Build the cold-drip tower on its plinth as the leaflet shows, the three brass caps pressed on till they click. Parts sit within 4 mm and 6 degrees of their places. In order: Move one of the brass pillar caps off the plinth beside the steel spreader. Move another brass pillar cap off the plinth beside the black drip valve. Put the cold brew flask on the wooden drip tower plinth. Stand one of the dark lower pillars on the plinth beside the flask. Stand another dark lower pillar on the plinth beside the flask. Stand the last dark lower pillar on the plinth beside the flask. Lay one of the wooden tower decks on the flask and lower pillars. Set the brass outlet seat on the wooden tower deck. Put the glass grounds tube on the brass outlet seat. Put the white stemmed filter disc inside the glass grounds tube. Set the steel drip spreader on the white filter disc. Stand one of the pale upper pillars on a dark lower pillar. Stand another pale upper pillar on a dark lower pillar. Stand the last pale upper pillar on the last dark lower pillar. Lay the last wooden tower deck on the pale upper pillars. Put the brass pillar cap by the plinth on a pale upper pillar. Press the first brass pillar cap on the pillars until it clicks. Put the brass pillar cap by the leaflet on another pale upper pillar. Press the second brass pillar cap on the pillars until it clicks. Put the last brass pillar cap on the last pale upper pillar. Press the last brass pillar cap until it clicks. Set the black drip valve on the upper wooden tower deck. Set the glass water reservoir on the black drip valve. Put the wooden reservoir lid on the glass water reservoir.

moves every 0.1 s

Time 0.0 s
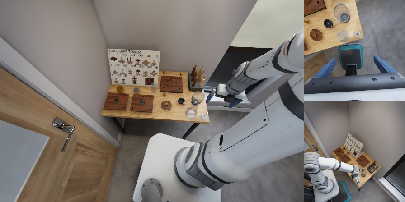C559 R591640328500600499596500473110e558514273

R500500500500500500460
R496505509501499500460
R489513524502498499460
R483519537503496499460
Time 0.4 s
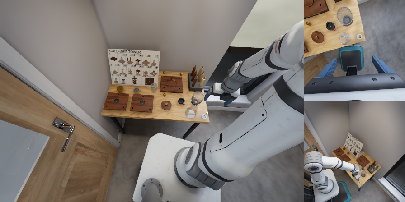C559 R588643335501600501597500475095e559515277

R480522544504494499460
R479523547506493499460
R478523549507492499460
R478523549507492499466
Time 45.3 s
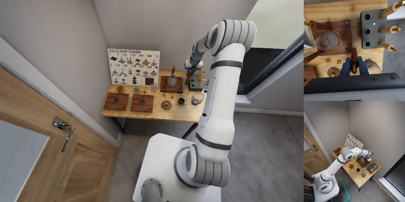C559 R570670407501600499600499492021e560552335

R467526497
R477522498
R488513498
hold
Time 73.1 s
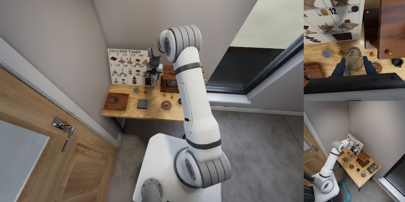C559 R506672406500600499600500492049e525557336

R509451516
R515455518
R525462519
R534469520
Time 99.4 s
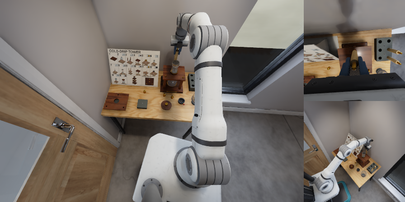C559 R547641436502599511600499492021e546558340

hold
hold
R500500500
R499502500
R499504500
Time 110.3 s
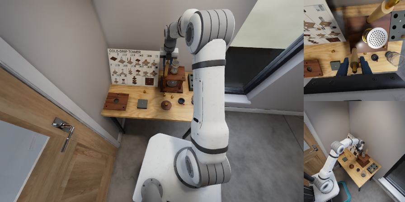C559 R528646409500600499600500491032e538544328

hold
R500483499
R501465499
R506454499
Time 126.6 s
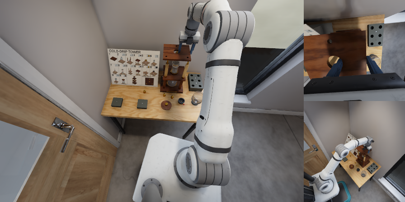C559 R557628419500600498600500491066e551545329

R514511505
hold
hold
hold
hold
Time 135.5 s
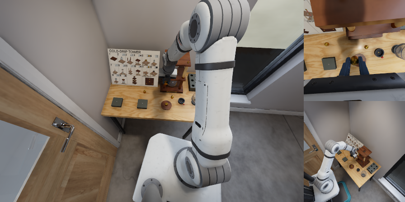C559 R526661386501599511600499492022e536535318

R501447505
R501447509
R501448515
R502452522
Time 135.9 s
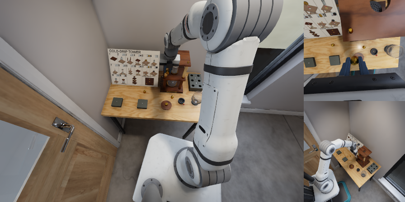C559 R527638391501599511600500492022e538527308

R502462532
R501474540
R501489539
R502500532
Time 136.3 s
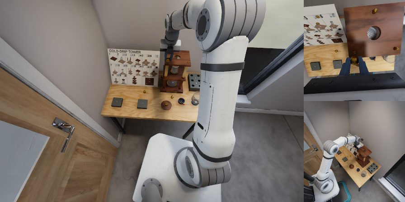C559 R527629406501599511600499492022e538531314

R502503518
hold
hold
hold
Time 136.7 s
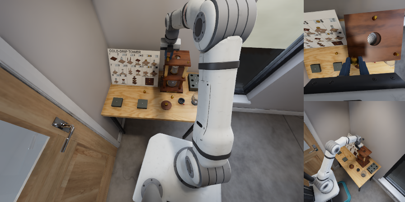C559 R528630409501599511600499492022e538534318

hold
R500502500
R500503500
R500504500
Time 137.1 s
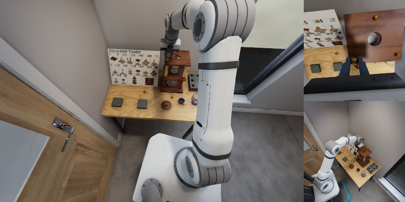C559 R528631409501599511600499492022e538534318

R500505500
R500505499
R500505499
R500505500
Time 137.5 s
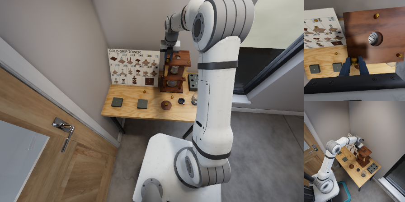C559 R528633409501599511600499492022e538535319

R500505500
R500503500
hold
hold
R500500500500500500510
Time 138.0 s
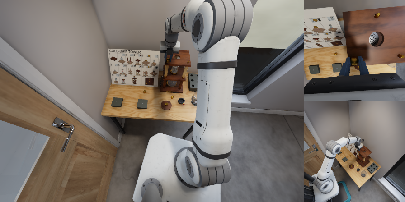C559 R528634409501599511600499492022e538535319

R500500499500500500509
hold
R500500500
hold
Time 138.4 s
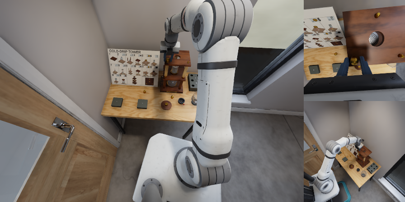C559 R528634409501599511600499492031e538535319

hold
hold
R500494499497500501500
R500488499493500501500
R500487500492500501500
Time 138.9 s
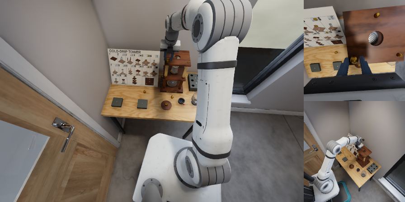C559 R528632409501600506600500492031e538536320

R500489500492500500500
R500492499
hold
hold
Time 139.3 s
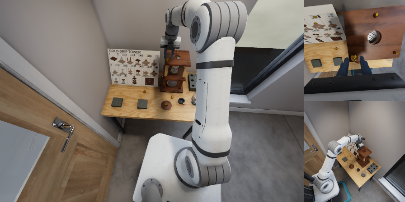C559 R528628409501600499600499492031e538538322

R500500500500500500469
hold
hold
hold
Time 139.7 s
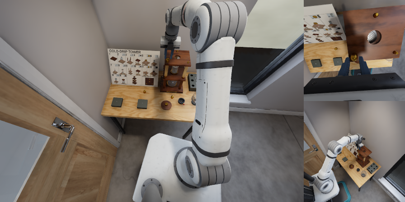C559 R528628409501600499600499492021e538538322

hold
hold
hold
hold
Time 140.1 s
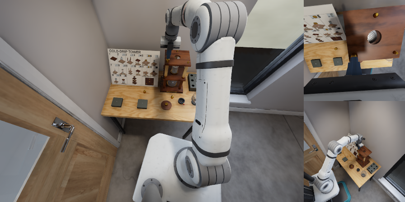C559 R528629409501600499600499492000e538538322

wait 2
R500501500
R500503500
R500505500
R500506500
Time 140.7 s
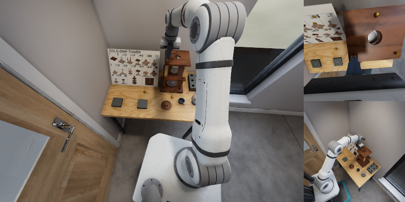C559 R528630409501600499600499492000e538538323

R500506500
R500509500
R500511500
R500513500
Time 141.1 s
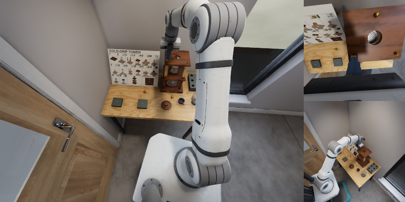C559 R528630410500600500600500492000e538538323

R499515500
R499518500
R500501502500500500500
R500501501499500500500
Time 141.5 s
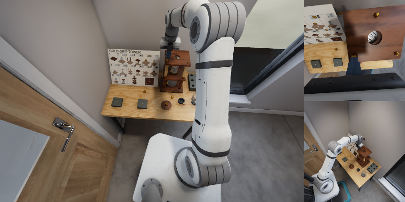C559 R528630409501600500600500492000e538538323

hold
hold
hold
hold
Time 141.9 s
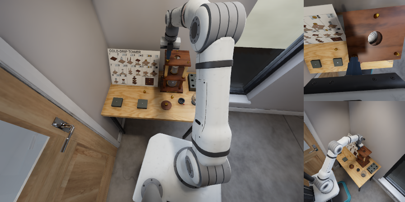C559 R528630409500600500600500492000e538538323

hold
R489491492499500500500
R477484486499500500539
R465492482
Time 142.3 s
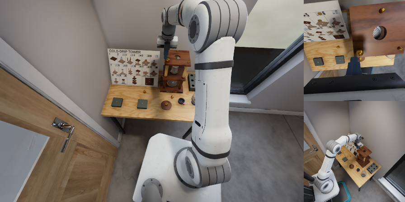C559 R521626406501600499600499492000e537536320

R460509480
R462528484
R468539488
R474547492
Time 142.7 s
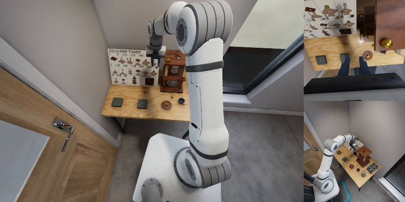C559 R506639399501600499600499492032e529537319

R478550494499500501500
R481551496
R483552498
R484552499
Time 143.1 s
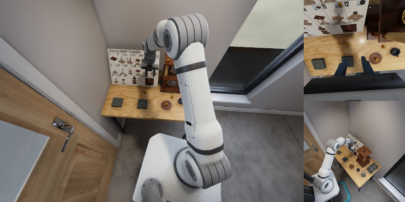C559 R498662397500600498600499492039e523546327

R485552500
R486552501
R486553501
R485553501
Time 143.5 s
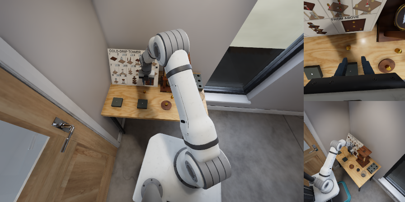C559 R491685398500600498600499492039e516559335

R484551502
R485544502
R487535502
R493519501
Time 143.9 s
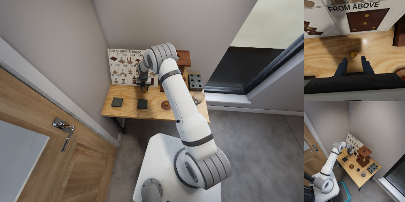C559 R485703398500600498600499492039e511574341

hold
R500499500
hold
hold
hold
